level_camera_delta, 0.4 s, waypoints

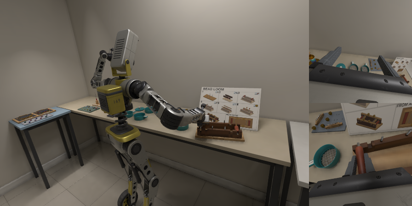R 276 511 1016, 26 66 70, 94 0 -35, 23. L -286 67 1535, 72 43 55, 66 -18 -73, 110. Base. Camera 592, -3 31 95, 99 11 0

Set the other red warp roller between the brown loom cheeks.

R501512500500500500477 B500500500
